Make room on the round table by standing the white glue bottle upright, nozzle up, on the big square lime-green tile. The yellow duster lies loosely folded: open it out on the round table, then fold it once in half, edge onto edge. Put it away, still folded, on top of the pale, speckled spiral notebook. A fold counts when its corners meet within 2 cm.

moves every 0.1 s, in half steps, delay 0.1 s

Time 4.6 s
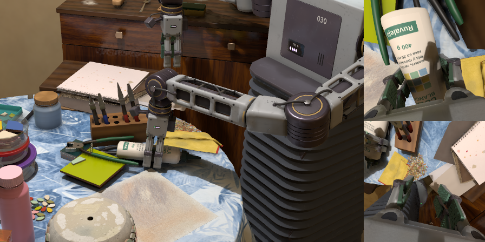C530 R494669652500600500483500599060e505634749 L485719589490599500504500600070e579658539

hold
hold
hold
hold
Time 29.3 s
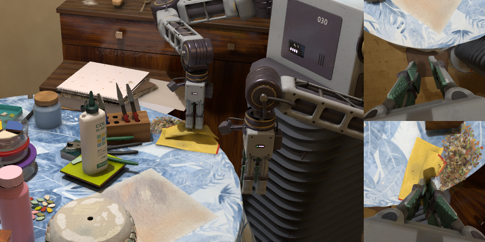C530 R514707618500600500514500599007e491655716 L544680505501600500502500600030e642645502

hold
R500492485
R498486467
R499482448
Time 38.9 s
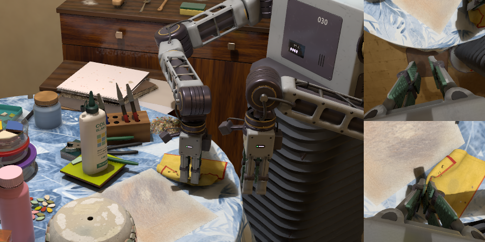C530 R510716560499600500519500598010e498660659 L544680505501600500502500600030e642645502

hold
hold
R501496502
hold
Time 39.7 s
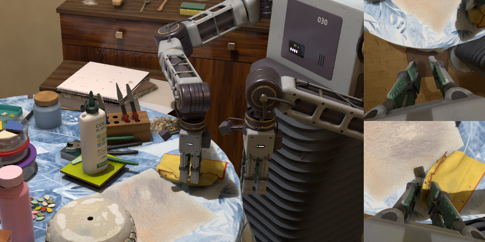C530 R510712559500600500515500599022e498659659 L544680505501600500502500600030e642645502

R494442507498456499500
R495458513501438498500e491472504 L501496502499500502492
R494472517500426500500e490474508 L500498516
R493476521500420500500e489478512 L497502536500502500500
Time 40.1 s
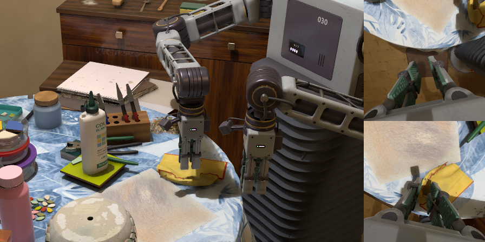C530 R509703560501600500479500598022e496654660 L544680505500600500502500600024e642645502

R492476523500420500500 L494508564500504500500
R490476524501420498500 L492510587500506500500
R492476525501420498500 L491512599500506500500
R492480525500420500500 L492512601500506500500
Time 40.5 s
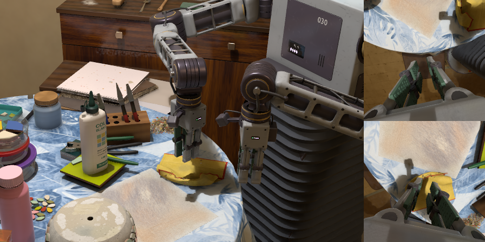C530 R507698565501600500429501570022e493650664 L543682519500600500506500600022e640646502

R492484525500420500500e492484516 L491514599500506500500
R491486527500420500500e492484516 L491514599500506500500
R488486530500420500500e490486522 L490514601500506500500
R487490534500420500500e491494527 L491512599500506500500
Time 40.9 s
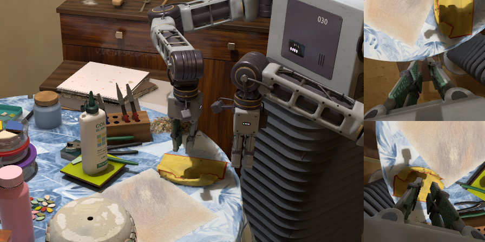C530 R505695569501600500404501527022e491647668 L541685537500600499509501600022e634650504

R486494538500420500500e491494529 L492514601502506501500e449510514
R486498538501420498500e492494531 L491516599502506501500e448490511
R486502540501420498500e492496531 L489522592500506500500e447494513
R486502540500420500500e493496533 L487524583500504500500e446508519
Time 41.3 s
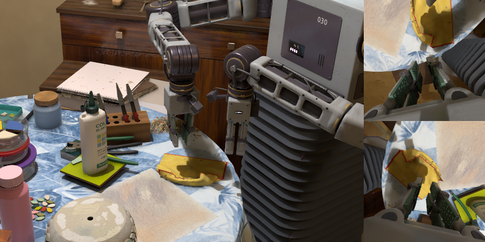C530 R502695577501600500407501463022e489645675 L539689560500600499514501599022e624651506

R488506538500422500500e493498533 L487528573502504501500e453522523
R488510538500422500500 L487534567502506501500e457522522
R488518540500424500500 L486536561
R487528542500430500500 L485538558499504502500
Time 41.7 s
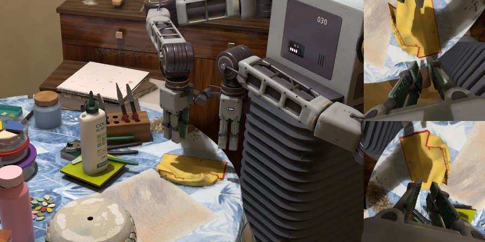C530 R499696584500600500435500424022e487644683 L536695573500600500517500599022e614654510

R490530539500440500500 L486532552499504502500
R494526531500454500500 L489526541
R497514520502470501500 L495514526502502501500
R500504508
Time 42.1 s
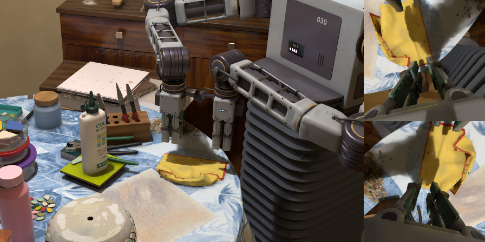C530 R497703592500600500477500403022e487646691 L533703584500600499520501598022e606658515

L501498502
R502498499500500500500
hold
hold
R502496501
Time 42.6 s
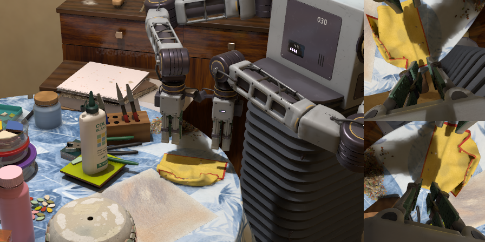C530 R497704592500600501480501402022e487646692 L533703585500600500520500598022e605658516

hold
R502494499 L502498499
hold
L502498499
hold
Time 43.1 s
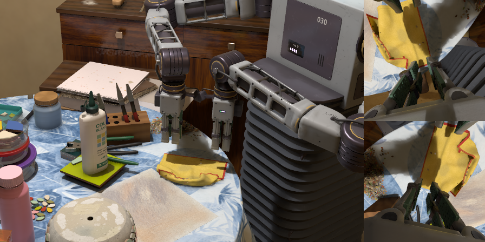C530 R497703592500600501480501402022e487646691 L533703585500600500520500598022e606658516

hold
R501510502 L503508505
R501524504498500499500 L502522507
R499540504 L503538511
R499546504e503516505 L501546513498502499500
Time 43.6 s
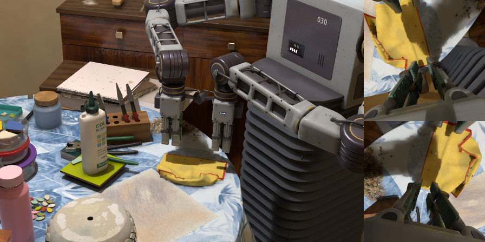C530 R497705592500600501480501402022e487647692 L533705585500600500520500598022e606659516

R499544502e502512499 L502544509
R499536502 L503534505
R502526501 L504526501
R503518503 L502518501
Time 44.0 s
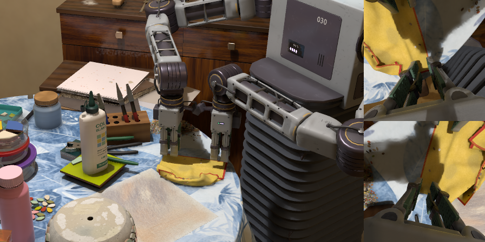C530 R496715593500600500480500402022e487650692 L533715587500600499521501598022e606663517

R502508501 L500508500
hold
hold
hold
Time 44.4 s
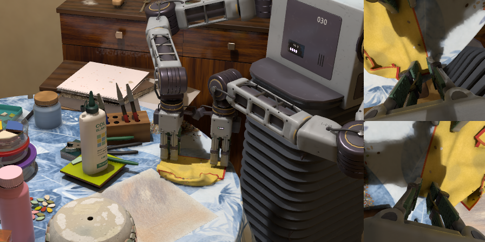C530 R496718593500600500480500402022e488652692 L533718587500600499521501598022e606664518

R502498501 L504498501
R502500501 L502502501
R501504502 L502506501
R502504501 L502508501
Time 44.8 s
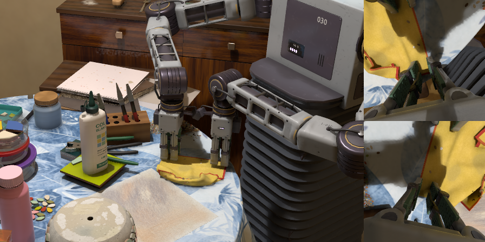C530 R496718593500600500480500402022e488652692 L533718587500600499521500598022e606664518

R502504501 L502508501
R502506501 L502506501
R501504502500500500490 L502504501500500500490
R501504502500500500490 L502506501500500500490
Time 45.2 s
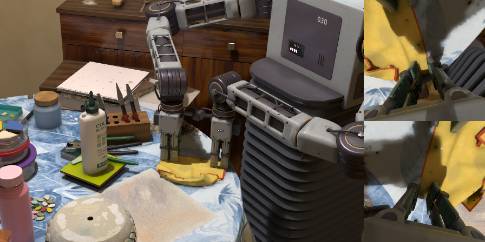C530 R496719593500600500480500402022e488652692 L533720587500600499521501598022e606665518

R502504501501500498490 L502510501500500500490
R504502501501500498494 L502508501500500500494
R504504501500500500495 L502508499500498500494
L502506499
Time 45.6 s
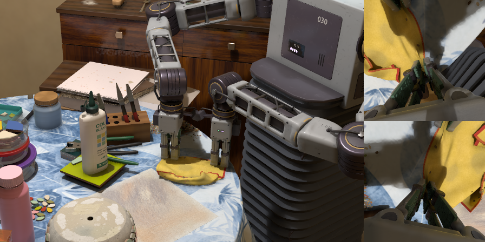C530 R496719593500600500480500402006e488652692 L533720587500600500521500598004e606665518

L502504501500500500500
L502506501
R501504502500500500490
hold
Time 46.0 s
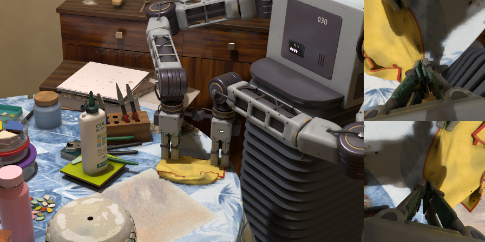C530 R496719593500600499480499402006e488652693 L533720587500600500520500598003e607665518

hold
hold
hold
R502504501
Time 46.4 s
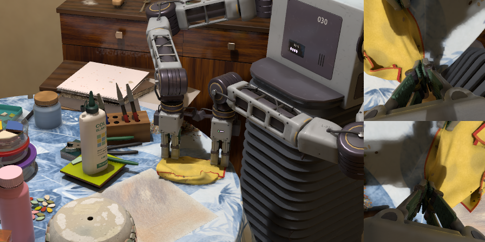C530 R496719593500600499480499402002e488652693 L533720587500600500520500598003e607665518

hold
hold
hold
hold
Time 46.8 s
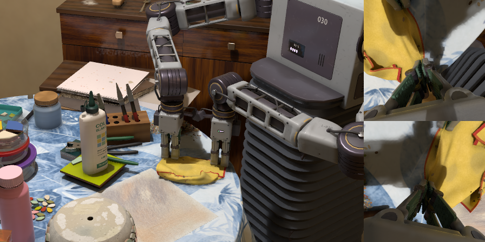C530 R496719593500600499480499402002e488652693 L533720587500600500520500598003e607665518

hold
hold
hold
hold
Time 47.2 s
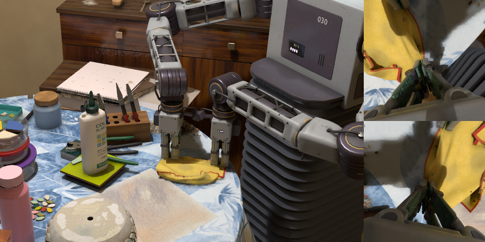C530 R496719593500600499480499402002e488652693 L533720587500600500520500598003e607665518

hold
hold
hold
hold
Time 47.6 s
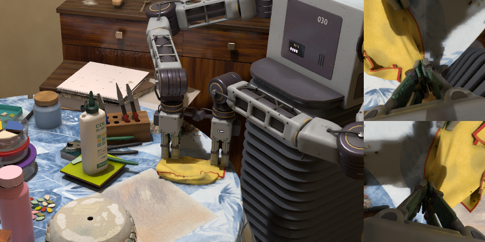C530 R496719593500600499480499402002e488652693 L533720587500600500520500598003e607665518

L502508501
hold
L502506501
hold
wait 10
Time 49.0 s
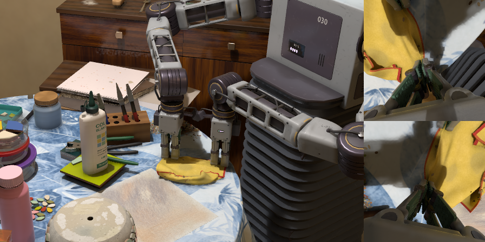C530 R496719593500600499480499402002e488652693 L533720587500600500520500598003e607665518

hold
hold
hold
hold
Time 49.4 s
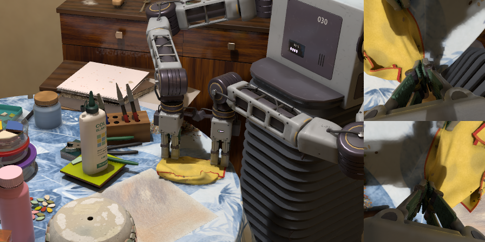C530 R496719593500600499480499402002e488652693 L533720587500600500520500598003e607665518

hold
hold
hold
hold
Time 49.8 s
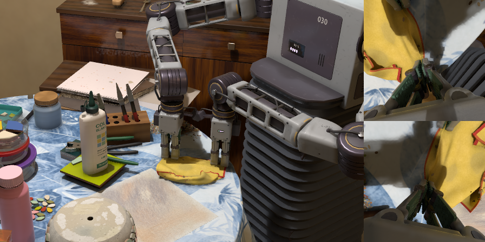C530 R496719593500600499480499402002e488652693 L533720587500600500520500598003e607665518

hold
hold
hold
hold
hold
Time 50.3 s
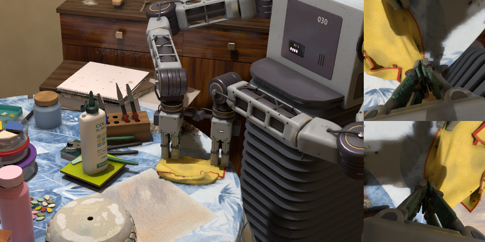C530 R496719593500600499480499402002e488652693 L533720587500600500520500598003e607665518

hold
hold
hold
hold
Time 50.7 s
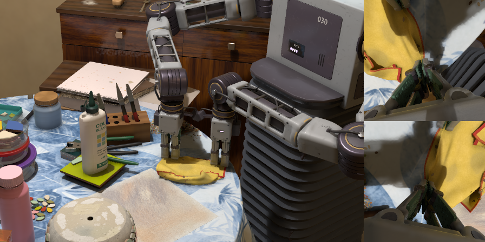C530 R496719593500600499480499402002e488652693 L533720587500600500520500598003e607665518

hold
hold
hold
hold
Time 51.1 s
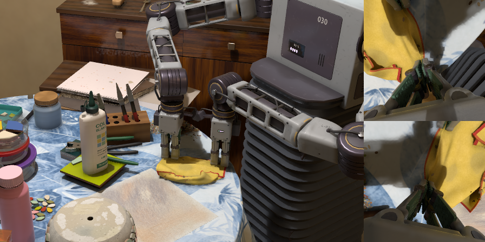C530 R496719593500600499480499402002e488652693 L533720587500600500520500598003e607665518

hold
hold
hold
hold
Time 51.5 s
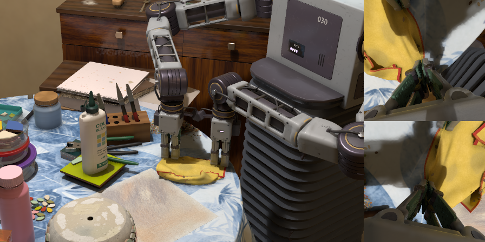C530 R496719593500600499480499402002e488652693 L533720587500600500520500598003e607665518

hold
hold
hold
hold
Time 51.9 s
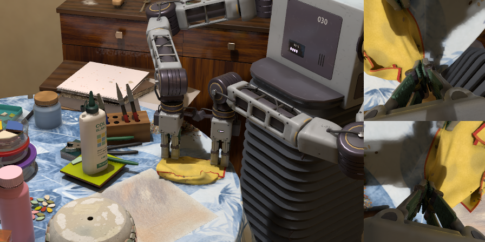C530 R496719593500600499480499402002e488652693 L533720587500600500520500598003e607665518

hold
hold
hold
hold
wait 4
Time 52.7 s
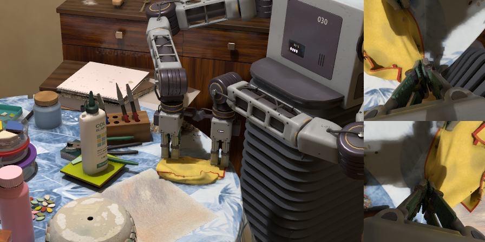C530 R496719593500600499480499402002e488652693 L533720587500600500520500598003e607665518

hold
hold
hold
hold
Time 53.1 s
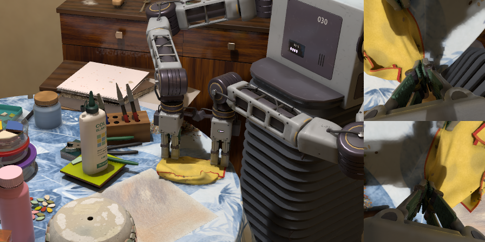C530 R496719593500600499480499402002e488652693 L533720587500600500520500598003e607665518

hold
hold
hold
hold
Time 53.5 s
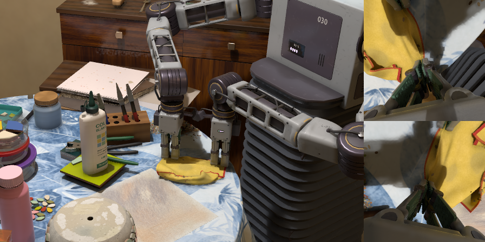C530 R496719593500600499480499402002e488652693 L533720587500600500520500598003e607665518

hold
hold
hold
R501488498 L501494496
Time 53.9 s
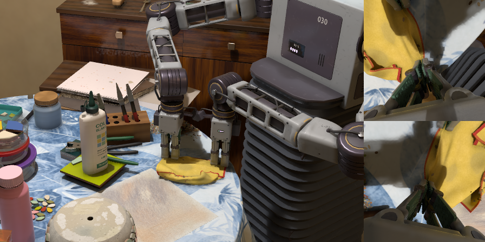C530 R496719593500600499480499402002e488652693 L533720587500600500520500598003e607665518

R502474492502502499500 L500478492
R502454486 L497456487
R501440480 L498438483
R495428470 L495428470
